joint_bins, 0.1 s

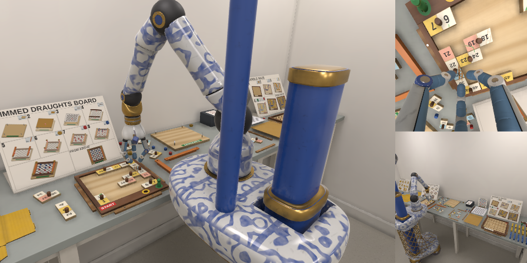R joints -37 31 -20 120 20 32 -33, 427 135 76, 0 0 -100, 81 58 0, 24, tips 0 -21 146, 17 10 147, -17 10 147. Torso joints 552. Base. Camera -388 562 542, 68 -64 -36, -67 -74 3

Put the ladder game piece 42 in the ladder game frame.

141 131 127 123 127 130 122 44 128 128 128 128 128 128 128 128 128 128 128 128 128
